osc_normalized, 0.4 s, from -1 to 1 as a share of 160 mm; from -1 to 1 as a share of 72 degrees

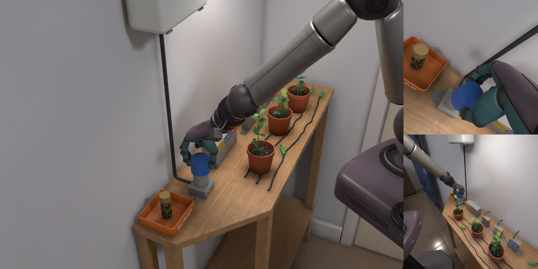R 407 385 106, -1 0 -100, 84 54 -1, 43, tips 13 18 124, 25 75 125, 5 76 125, -10 43 56, -22 42 51. Camera -359 847 851, 69 -42 -59, -55 -84 -4

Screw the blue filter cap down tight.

[-0.001, -0.002, 0.002, 0.003, 0.000, -0.330, 0.42, 0.013, -0.003, 0.007, -0.001, 0.007, 0.005, 0.000, 0.000, 0.000, 0.000, 0.000, 0.000, 0.000, 0.000, 0.000]
